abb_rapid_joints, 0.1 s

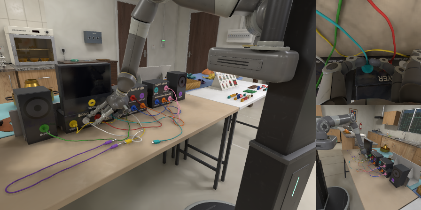R joints -51 70 -12 92 -9 -9 -43, 581 417 38, 41 22 -89, -29 95 10, 7, tips 0 -18 157, 30 121 160, 0 12 159, -30 122 160. Torso joints 935. Base. Camera -344 649 437, 82 -47 -32, -49 -87 4
MoveAbsJ [-50.7,70.1,-11.9,91.8,-8.8,-9.0,-42.6], vmax, fine, tool0;
g_MoveTo 6.7;
Set_thumb [0.0,-17.8,157.3];
Set_index [30.3,121.0,160.3];
Set_middle [0.0,12.2,158.6];
Set_ring [-30.3,121.9,159.5];
Set_torso [935.1];
Set_base [0.0,0.0,0.0];

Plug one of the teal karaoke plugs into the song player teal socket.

MoveAbsJ [-50.2,70.3,-11.6,90.9,-9.2,-8.3,-42.8], vmax, fine, tool0;
g_MoveTo 9.3;
Set_thumb [0.0,-17.6,158.2];
Set_index [30.3,127.5,154.3];
Set_middle [0.0,15.4,160.7];
Set_ring [-30.3,125.3,156.3];
